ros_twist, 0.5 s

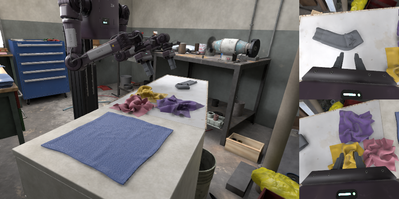R 473 -82 946, 48 0 -88, 0 -100 0, 33. L 492 249 936, 40 1 -92, -2 -100 -3, 34. Base. Camera 910 -1006 1160, -40 85 -34, 90 44 4

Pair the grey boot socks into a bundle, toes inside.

right_twist: {linear: {x: 0.001, y: 0.000, z: 0.000}, angular: {x: 0.00, y: 0.00, z: 0.00}}
right_gripper: {position: 0.033}
left_twist: {linear: {x: 0.110, y: -0.048, z: -0.049}, angular: {x: -0.14, y: 0.26, z: 0.47}}
left_gripper: {position: 0.025}
cmd_vel: {linear: {x: 0.000, y: 0.000}, angular: {z: 0.000}}
